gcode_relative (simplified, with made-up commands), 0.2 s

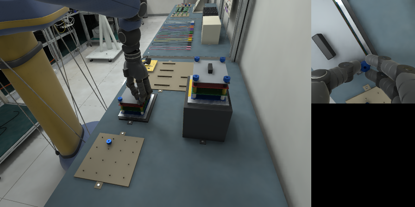R 528 -432 106, 0 0 -100, 62 -78 0, 7, tips 0 -15 176, 15 14 178, -15 15 178. Base. Camera 570 -1029 538, 3 78 -62, 99 -10 -7

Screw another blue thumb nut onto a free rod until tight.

G91 G1 X0.3 Y0.1 Z-0.5 A0.0 B0.1 C-8.9 S0.0
